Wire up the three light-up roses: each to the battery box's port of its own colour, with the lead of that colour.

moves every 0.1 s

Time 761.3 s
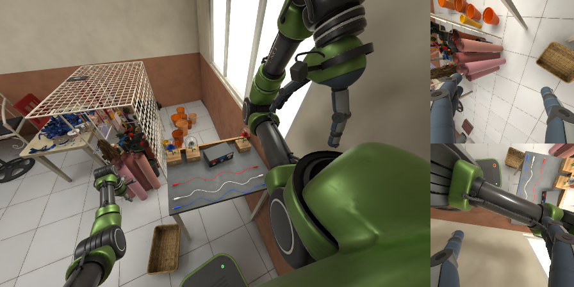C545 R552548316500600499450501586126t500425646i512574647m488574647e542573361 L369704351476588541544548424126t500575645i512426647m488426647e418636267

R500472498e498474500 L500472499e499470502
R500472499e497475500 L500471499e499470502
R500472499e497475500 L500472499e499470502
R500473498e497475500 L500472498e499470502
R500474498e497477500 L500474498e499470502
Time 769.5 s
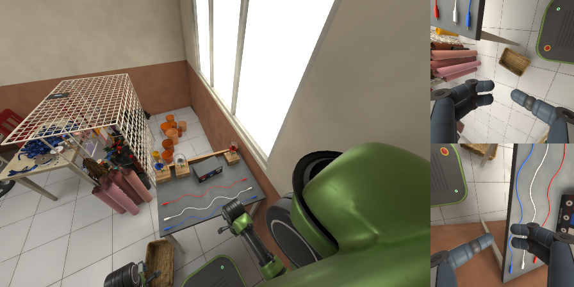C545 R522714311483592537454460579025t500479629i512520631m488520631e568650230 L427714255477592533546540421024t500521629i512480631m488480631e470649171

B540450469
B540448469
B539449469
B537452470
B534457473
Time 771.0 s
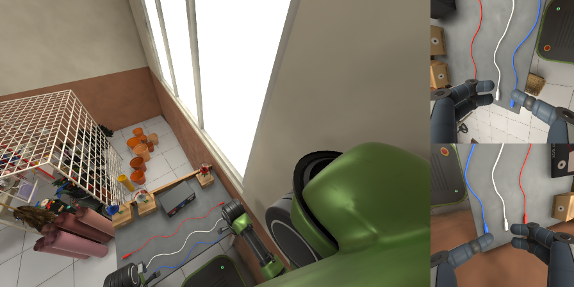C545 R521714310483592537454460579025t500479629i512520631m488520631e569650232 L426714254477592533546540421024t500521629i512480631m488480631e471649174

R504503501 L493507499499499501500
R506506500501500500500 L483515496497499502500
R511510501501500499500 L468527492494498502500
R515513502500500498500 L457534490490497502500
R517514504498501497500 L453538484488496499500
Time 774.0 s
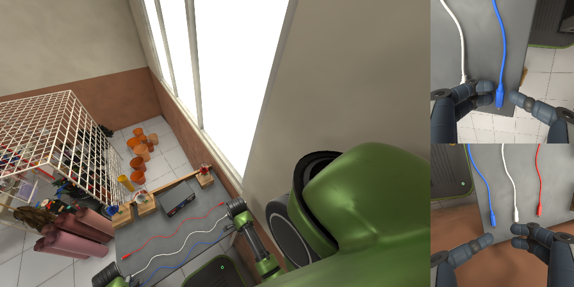C545 R530721312490595531452468582025t500479629i512520631m488520631e561651232 L406740241490599507550511414020t500518626i512480631m488480631e466658199

Lt500506506
Lt500506507
Lt500500505i500505500m500505500
Lt500499504
Lt500499503i500505500m500505500
Lt500499503i500505500m500505500
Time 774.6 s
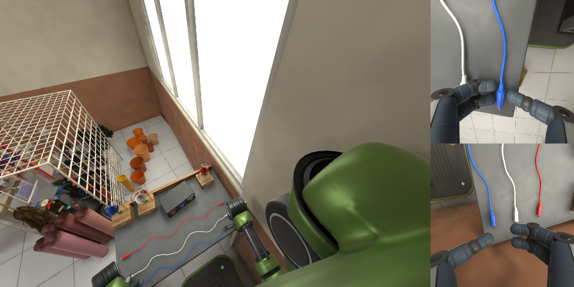C545 R530721312490595531452468582025t500479629i512520631m488520631e561651232 L406740241490599507550511414013t500515626i512484631m488484631e466658199

Lt500499503i500505500m500505500
Lm500505500
Lt500505504i500504501m500500499
Lt500500501i500502499m500504498
Lt500491496i500509495m500511494
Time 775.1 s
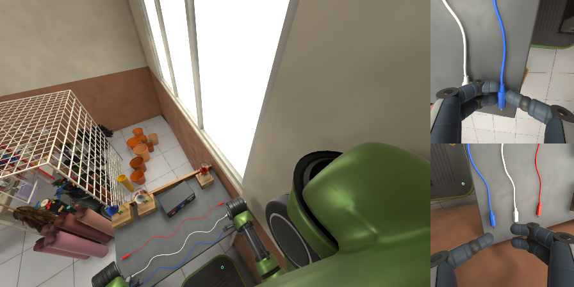C545 R530721312490595531452468582025t500479629i512520631m488520631e561651232 L406740241490599508550512414007t500513626i512489630m488487631e466658199

Lt500483488i500515490m500518489
L497498502502502502500t500482487i500517490m500519488
L493485505506505504500
L484474515513515508500
L472469528521527512500m500519488
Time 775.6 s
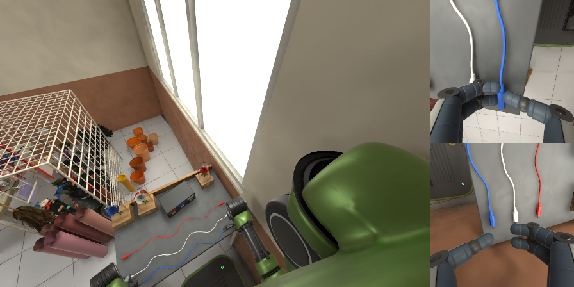C545 R530720312490595531452468582025t500479629i512520631m488520631e562651232 L405737243487598514544519412003t500510623i512490629m488489630e468657197

L465468542523539510500i500517489
L462468555519548502500
L464472562513553497500
L468481564510557495500
L472489563510559495500
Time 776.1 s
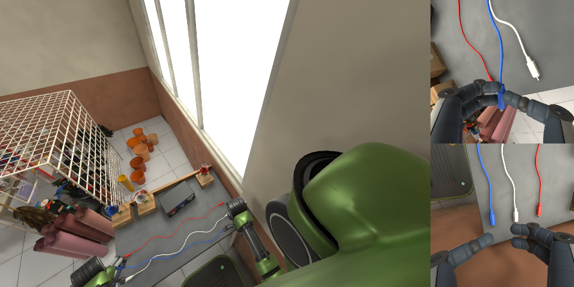C545 R530720312490595531452468582025t500479629i512520631m488520631e562651232 L391726265503590543486543411002t500509623i512490629m488489630e460659205

L475494563510559494500
L476501563510557494500
L476512564509554495500
L478520559508545496500
L480523550506531498500
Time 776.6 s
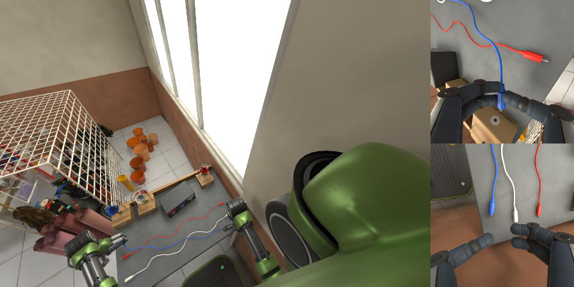C545 R530720312490595531452468582025t500479629i512520631m488520631e562651232 L381728290543583536434556451002t500509623i512490629m488489630e435658225

L485519535504518499500
L492511519
hold
hold
hold
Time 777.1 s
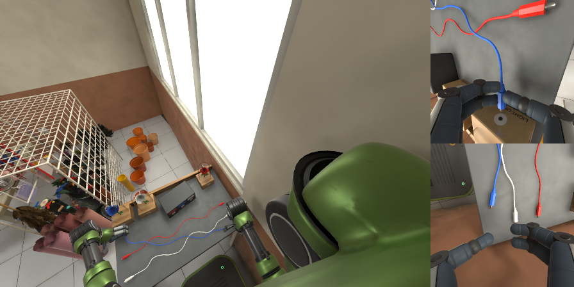C545 R530720312490595531452468582025t500479629i512520631m488520631e562651231 L378733299549581532427558464002t500509623i512490629m488489630e426654233

hold
hold
hold
L498501504500502499500
L496501508499504499500
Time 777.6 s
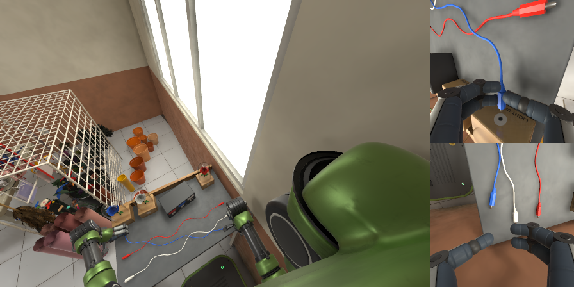C545 R530721312490595531452469582025t500479629i512520631m488520631e562651231 L378733299550581531427558464002t500509623i512490629m488489630e426654233

L495500510499504499500
L495499510
L496499508
L496499507
L497499506
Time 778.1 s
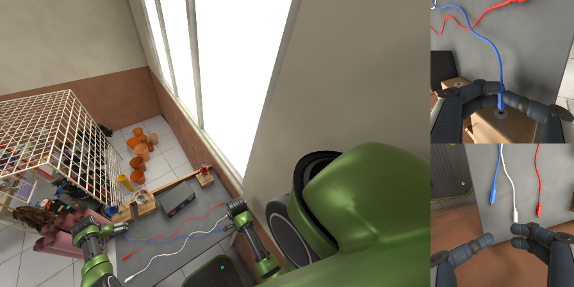C545 R530721312490595531452469582025t500479629i512520631m488520631e562651231 L376733303551581529427559466002t500509623i512490629m488489630e421651238

L496499506
L496499507
L496499508
L495498509
L495499509
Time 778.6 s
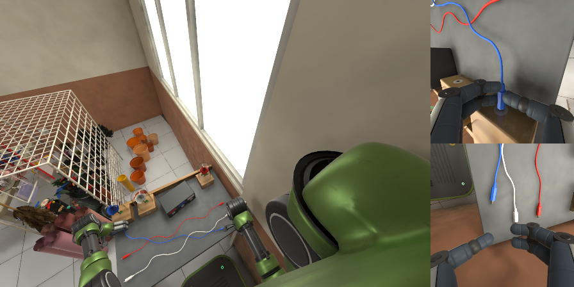C545 R530720312490595531452468582025t500479629i512520631m488520631e562651232 L374733305552581529427559466002t500509623i512491629m488489630e419650241

L494498510
L494498510
hold
hold
L496498506
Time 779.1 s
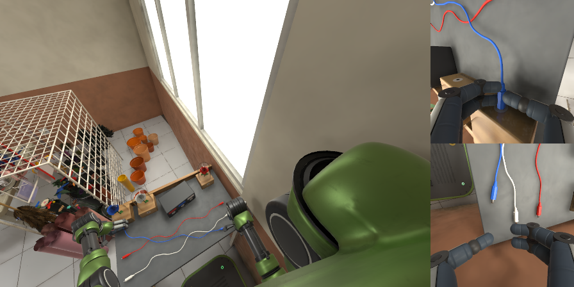C545 R530720313490595531452468582025t500479629i512520631m488520631e561651233 L373733307552581529427559466002t500509623i512491629m488489630e417649243

L497499504
L499499502
L500499500
hold
hold
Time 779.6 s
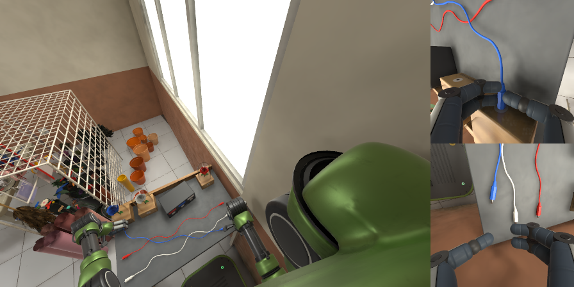C545 R530721312490595531452468582025t500479629i512520631m488520631e562651232 L374733306551581529427559466002t500509623i512491629m488489630e419650241

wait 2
Lt500486491i500514491m500517489
Lt500495498i500505496m500507494
Lt500507505i500494501m500496499
Lt500512506i500490501m500491500
Lt500513506i500489501m500491500
Li500493501
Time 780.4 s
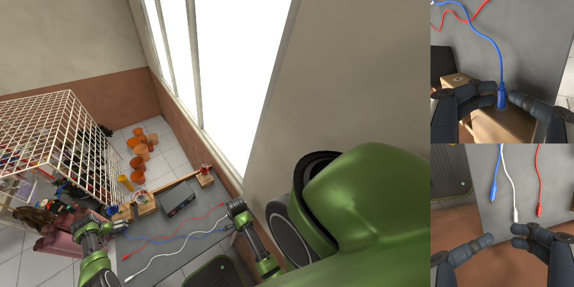C545 R530721312490595531452469582025t500479629i512520631m488520631e562651232 L374733306551581529427559466020t500519629i512482630m488482630e419650241

Lt500503501m500498500
Lt500499500i500500501
Lt500499500i500501500
hold
L501497499
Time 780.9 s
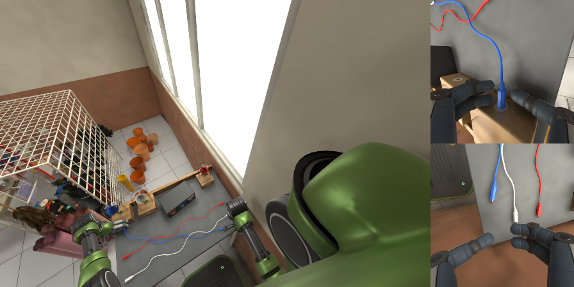C545 R530720312490595531452468582025t500479629i512520631m488520631e562651231 L374733306551581529427559466024t500521630i512480631m488479630e419650241

L502494497
R501501499 L505485495
R501502499501500500500 L511475493500499499500
R502504498501500501500 L523463497500498498500
R502506498502500501500 L539454505500496496500
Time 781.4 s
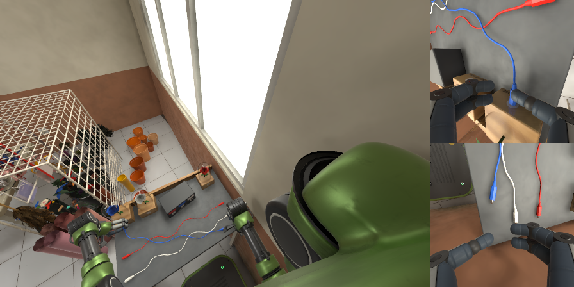C545 R530721312490594531452468582025t500479629i512520631m488520631e563651231 L378725305552580530428559465024t500521630i512480631m488480630e423652237

R502507498 L554451515500495495500
R501507499 L565453523501494493500
R501507499 L570458530501494492500
R501506499 L572462536501494491500
R500506499499500500500 L571465541501494491500
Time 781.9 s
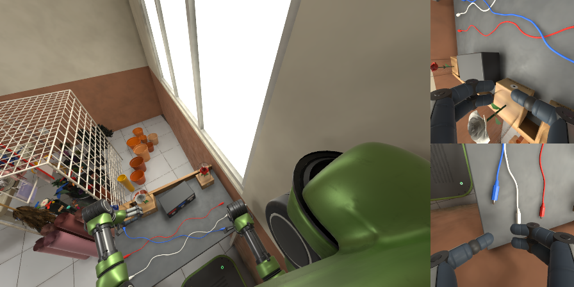C545 R530724311489594532453467581025t500479629i512520631m488520631e562651230 L403707316555575535436566460024t500521630i512480631m488480630e434656234

R500506500 L569467546502495490500
R500506500498500500500 L565470551502495490500
R501506500498500499500 L561472557502497490500
R501506499497500499500 L553477565503499489500
R501507499497500498500 L544482573504501489500
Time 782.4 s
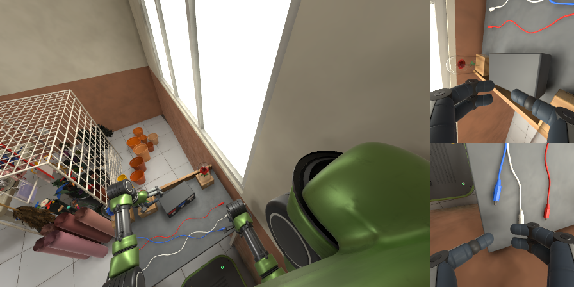C545 R530727312490595529452470582025t500479629i512520631m488520631e561652232 L428696339563567540448574459024t500521630i512480631m488480630e436654243

R500508500495500498500 L533488577505503489500
R499510501494501497500 L524495577505505490500
R499512501492501497500 L516505566505505492500
R498514501492501497500 L510516548504504494500
R499512501493501497500 L506520528
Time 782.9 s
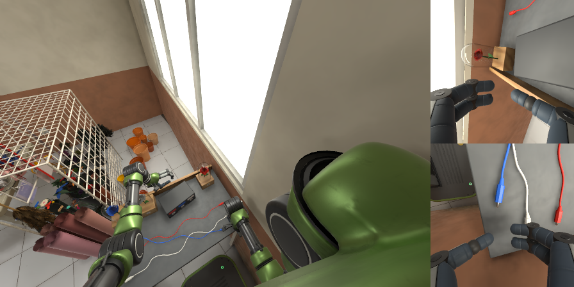C545 R530732311495598521452479585025t500479629i512520631m488520631e559654237 L436697365573556539455583466024t500521630i512480631m488480630e432640266

R499508500 L502515513
hold
hold
hold
hold
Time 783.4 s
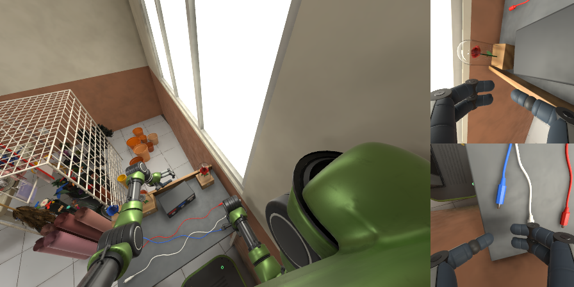C545 R530733312496598518452482586025t500479629i512520631m488520631e558655240 L436700367573555539455583467024t500521630i512480631m488480630e430636271

R493501495503504502500
R484503491506509504500
R471502486505516504500
R462500484501520503500 L500499498501500500500
R462497486496519501500
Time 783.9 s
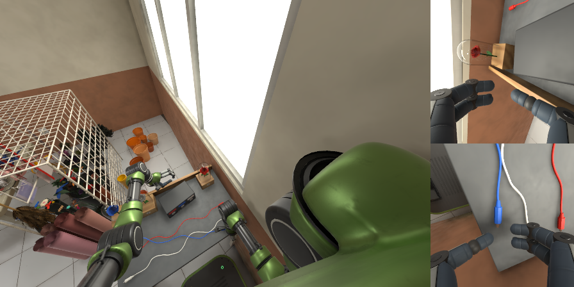C545 R521734308496597523468477592025t500479629i512520631m488520631e562654240 L436700367573555540455583467024t500521630i512480631m488480630e430636271

R468495490492516499500
R479495493493510498500
hold
hold
hold
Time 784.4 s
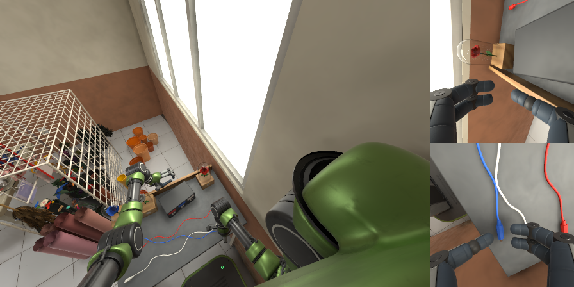C545 R514733306501599517478484596025t500479629i512520631m488520631e562656246 L436700367573555540455583468024t500521630i512480631m488480630e431636270

hold
hold
R500508500497499499500 Lt500508500i500491500m500492500
R500515501496499498500 Lt500517507i500483507m500484507
R500519501496499498500 Lt500520515i500477516m500478516
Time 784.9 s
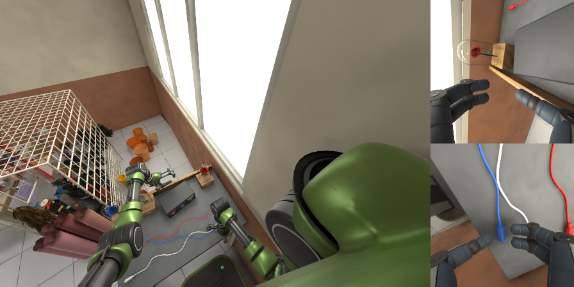C545 R514736306502599514478487597025t500479629i512520631m488520631e561657248 L436700367573555540455583468046t500532634i512469635m488469635e431636271

R500519500 Lt500522514i500475514m500475514
R500517499 Lt500525508i500473508m500473508
R500514499 Lt500528503i500478503m500477503
R500509499 Lt500525500i500478500m500477500
hold
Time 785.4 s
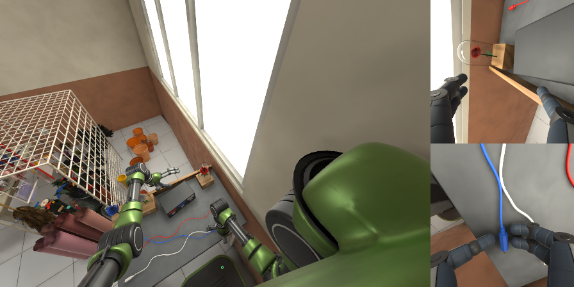C545 R514740306502599512477489597022t500481626i512520631m488520631e559658251 L436700368573555540455583468124t500571646i512431647m488430647e430636271

Rt500497504 Li500492499
Rt500496505 Lt500502500m500498500
Rt500495506
hold
Rt500500504i500495500m500495500
Rt500501503
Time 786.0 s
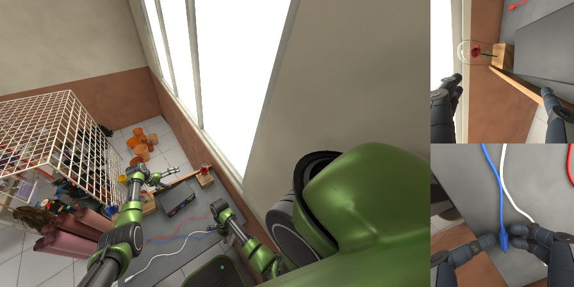C545 R514740306502599512477489597021t500482627i512520631m488520631e559658251 L436700368573555540455583468126t500575645i512426646m488426646e430636271

Rt500501503i500495500m500495500
Rt500501504i500495500m500495500
Rt500501504i500495500m500495500
Rt500501504i500495500m500495500
Rt500496503i500495500m500500499
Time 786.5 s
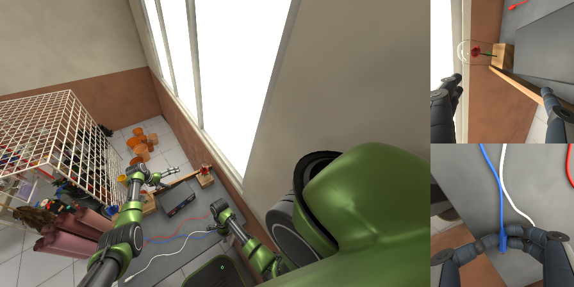C545 R514740306502599512477489597008t500488626i512512630m488513631e559658251 L436700368573555540455583468126t500575645i512426646m488426646e430636271

Rt500497503i500499500m500499499
Rt500506497i500494496m500492495
Rt500515491i500488492m500484491
Rt500520486i500483489m500480488
Rt500518487 L501499499
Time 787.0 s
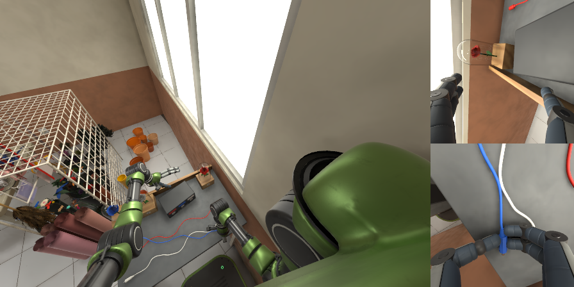C545 R514741306502599512477488597004t500490624i512510629m488511630e559658251 L436700367573555540455583468126t500575645i512426646m488426646e431636271

R500496499503499502500
R499484497507498505500t500516489
R494475496515491510500i500483490m500481488
R486470494523482515500
R477471496524470516500
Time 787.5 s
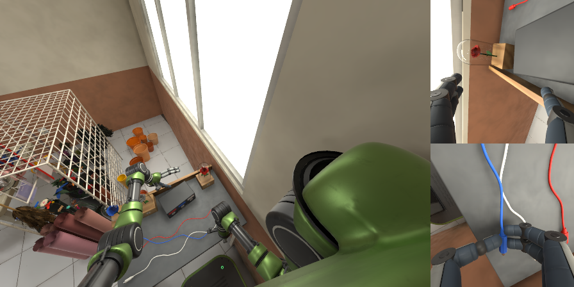C545 R512735305492596525471474592003t500491623i512510630m488512631e566655244 L437700367573555540455583467126t500575645i512426646m488426646e431636270

R468474501519459512500
R462479508512451504500
R458486513506447498500
R457492516504446494500
R457496517503445492500
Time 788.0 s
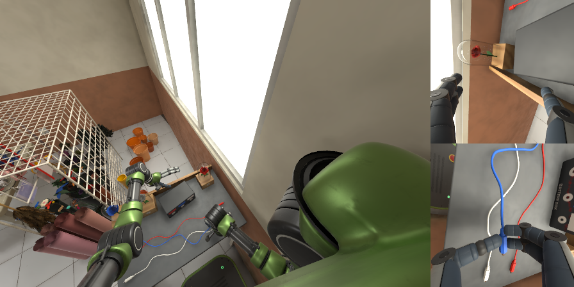C545 R497727309466590526426457552003t500491623i512510630m488512631e568655249 L436700367573555540455583468126t500575645i512426646m488426646e430636271

R458498516503445491500
R458499517502445490500
R456500518502445490500
R454501520501445489500
R453504522501445489500
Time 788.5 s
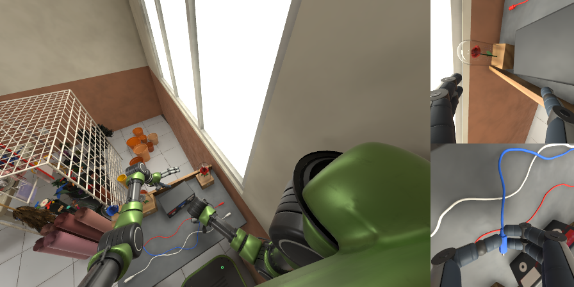C545 R479728316467594502407468483003t500491623i512510630m488512631e552660263 L436700367573555540455583468126t500575645i512426646m488426646e431637270

R452509525502446489500
R455513526502454491500
R461514525502467493500
R473511520501480496500
R485506512
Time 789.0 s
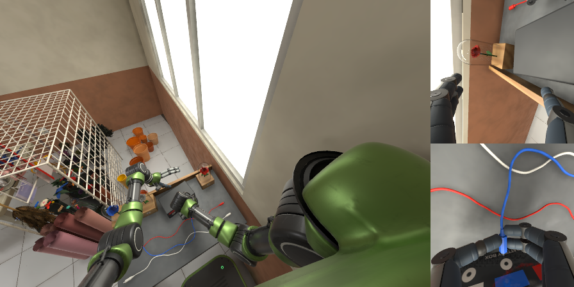C545 R463732325482598488429479433003t500491623i512510630m488512631e533659275 L437700367573555540455583468126t500575645i512426646m488426646e431637270

R494503505
hold
hold
hold
R498499502500500499500 L503505497
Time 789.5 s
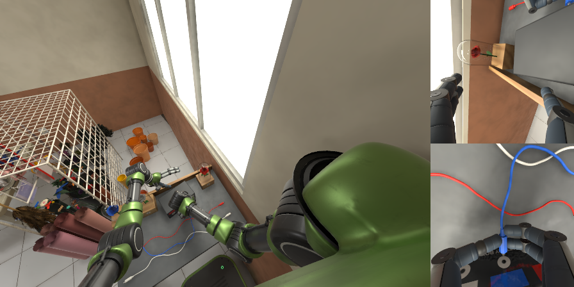C545 R461733327483598487431479431003t500491623i512510630m488512631e530658277 L437700367573555540455583468126t500575645i512426646m488426646e431637270

R496499504499499498500 L505510496500501500500
R495499506 L506513495
R494499506 L504512495
R495499506 L503508495
R495499505 L504505495
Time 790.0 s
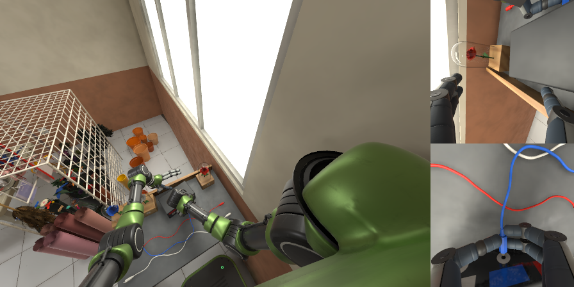C545 R459733329485598486431479430003t500491623i512510630m488512631e527657279 L438704366574555539455583468126t500575645i512426646m488426646e432637270

R495499505 L504503495
R495499505 L505502495
R495499506 L506502493
R494498507 L507503492
R493498508 L507504491
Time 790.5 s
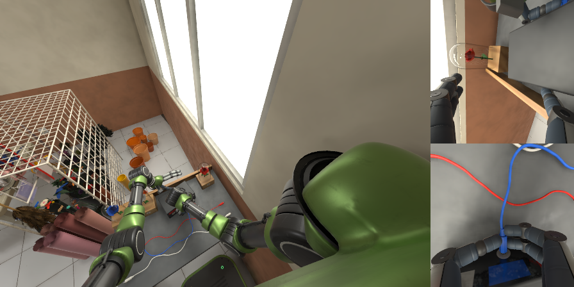C545 R457734330485598486431479430003t500491623i512510630m488512631e525656281 L439705365573555540454583469126t500575645i512426646m488426646e433639268

R493497508 L508505491
R492496508 L509505490
R494497507 L509506490
L509506490496499497500
L508506491t500499501
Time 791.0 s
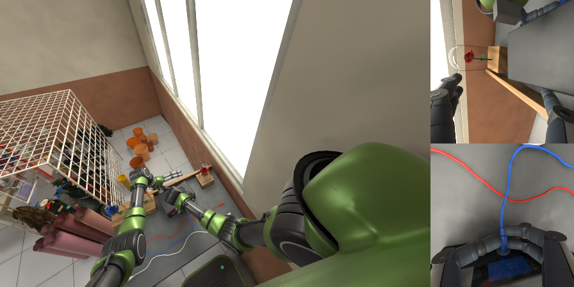C545 R456734332485598486431480430003t500491623i512510630m488512631e523656282 L440705365572556540452583472126t500576645i512426646m488426646e434640266

R496497504 L505504493
R498497502i500482488m500480487 L502503496
R500497499 L500501499
R502498498 L498500502
L499499501t500499500
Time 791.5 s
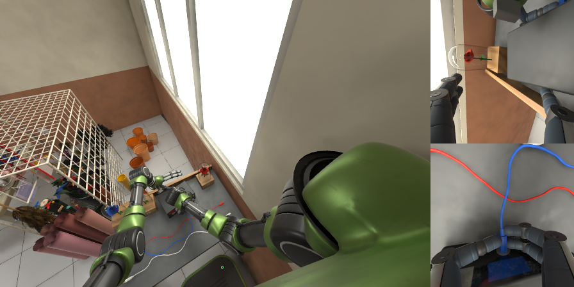C545 R456733331485598486431479430003t500491623i512510630m488512631e524656281 L439705365573556539453583470126t500575646i512426646m488426646e433639268

hold
hold
hold
Rt500514491i500484490m500482488 L501498499t500492500i500509500m500509500
Rt500505498i500494495m500492494 L500497500t500488500i500513500m500512500
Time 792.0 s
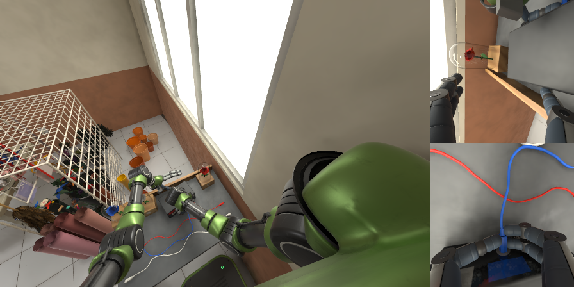C545 R457733331485598486431479430003t500491624i512510630m488512631e525656281 L439705365574555539455583468126t500574646i512428647m488428647e432638269

Rt500493504i500506499m500504498 L499495501t500488500i500512500m500512500
R502498498t500488506i500510501m500508500 L499493501t500488500i500511500m500511500
R502495497t500487505i500511501m500509499 L499490501t500489500i500512500m500511500
R503491496500501501500t500491503i500507501 L499486500500499500500t500489500i500512500m500511500
R505480494500506502500t500497501i500502500m500503500 L497478497499497501500t500489500i500512500m500511500
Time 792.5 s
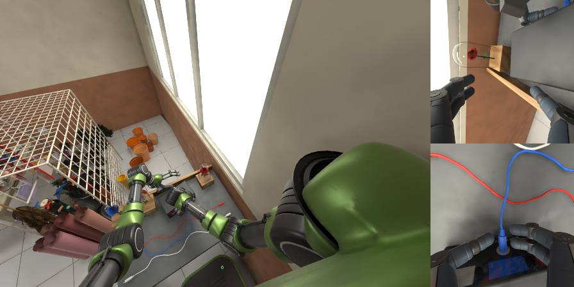C545 R457732331484598486431479430025t500478629i512520630m488520630e525657281 L438702366574555539455583468090t500555646i512448647m488447647e431637270

R507469493500513504500 L494474490498494502500t500489497i500512494m500511496
R506462494499527509500t500501500m500499500 L488477475496488503500t500489493i500512490m500512492
R502461498499540513500m500499500 L483486460493482505500t500487487i500513485m500513486
R496466505499550516500 L479498448491477506500t500487487i500511489m500512488
R491472511499555517500 L476506442489474507500t500488491i500510494m500511492
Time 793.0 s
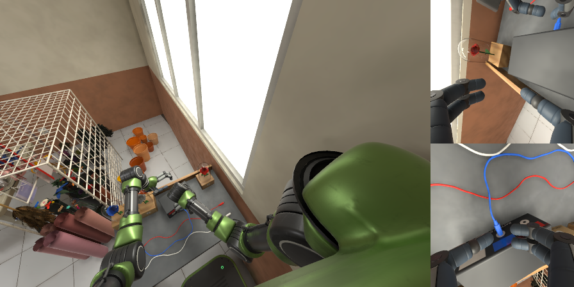C545 R457719330468595495413469461025t500478630i512520630m488520630e531658277 L432696356563562547458578454050t500535634i512469633m488467634e435647256

R486479516499557516500 L474513439489473507500t500489495i500510498m500510496
R483483520498558515500 L472517438489472507500t500491498i500506499m500509498
R480486522497559513500 L471521436489472507500i500506499
R479488523496560511500 L470523435489472507500t500499500i500501500m500501500
R479489524495560508500 L469525435489472507500t500494497i500506498m500504499
